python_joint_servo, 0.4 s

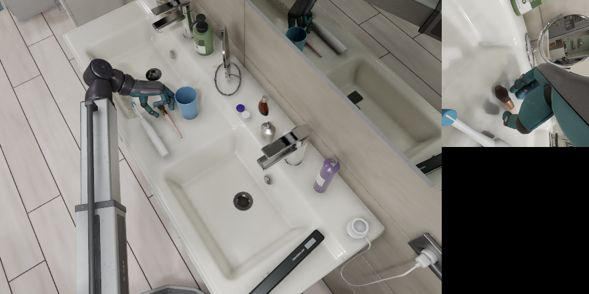R joints -14 97 258 130 101 -131, 765 22 23, -37 -35 -86, 60 -80 7, 37, tips 15 22 122, 24 74 123, 6 74 123, -9 32 78, -19 32 70. Torso joints 518. Camera 166 -280 985, 44 10 -89, 10 -99 -6
arm.servo_j([-0.238, 1.687, 0.258, 2.268, 1.764, -2.281])
arm.gripper.move(0.037)
arm.move_thumb(0.015, 0.022, 0.122)
arm.move_index(0.024, 0.074, 0.123)
arm.move_middle(0.006, 0.074, 0.123)
arm.move_ring(-0.009, 0.032, 0.078)
arm.move_little(-0.019, 0.032, 0.070)
torso.move(0.518)

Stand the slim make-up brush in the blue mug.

arm.servo_j([-0.237, 1.673, 0.258, 2.269, 1.761, -2.266])
arm.gripper.move(0.038)
arm.move_ring(-0.009, 0.032, 0.077)
arm.move_little(-0.017, 0.033, 0.070)
